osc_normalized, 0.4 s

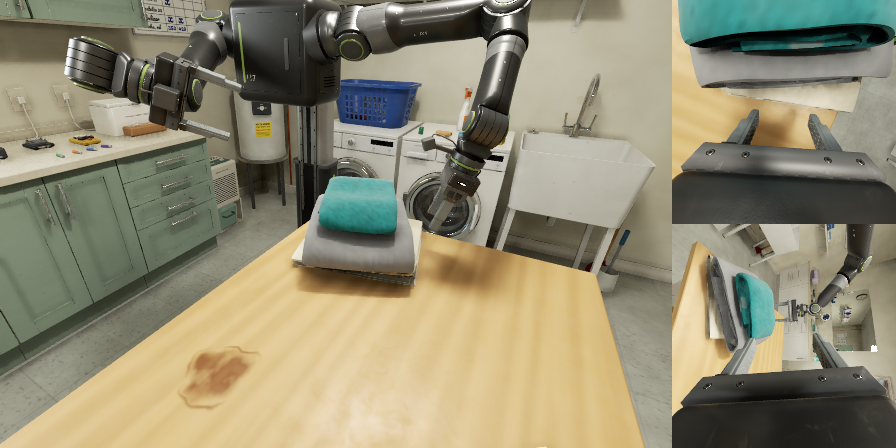R 508 199 330, -62 70 -35, -12 36 93, 81. L 273 550 107, 9 -30 -95, -96 -27 0, 71. Camera 962 664 427, -78 -41 -46, -47 88 2

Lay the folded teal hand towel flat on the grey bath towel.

[0.046, -0.157, 0.002, 0.011, -0.002, -0.001, -1.00, 0.377, 0.255, 0.275, -0.008, 0.008, 0.000, -1.00]
